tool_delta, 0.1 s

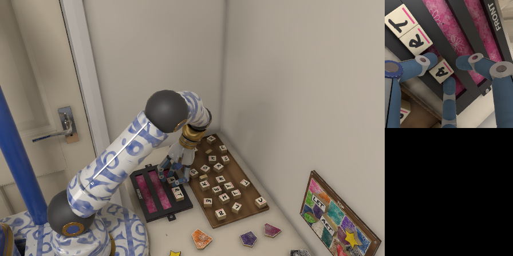R -87 897 867, -41 90 -16, -72 -22 65, 30, tips 0 -25 147, 17 10 144, -21 13 147. Camera 934, -1 62 79, 100 1 0

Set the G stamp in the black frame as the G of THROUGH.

R502500496500500500505t500500500i505503502m499500500
